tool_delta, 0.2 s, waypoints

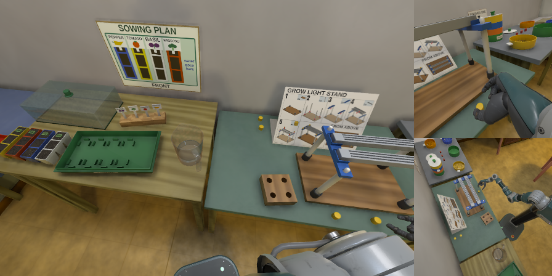R 650 655 141, -32 69 65, 90 0 44, 28, tips 15 17 124, 15 76 125, 7 43 74, -10 41 66, -22 40 59. Base. Head -15 52. Camera 737, 0 79 62, 100 0 0

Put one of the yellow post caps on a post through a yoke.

R483501519493502506501t500500500i500500500m500500500r500500500l500500500 B500500500
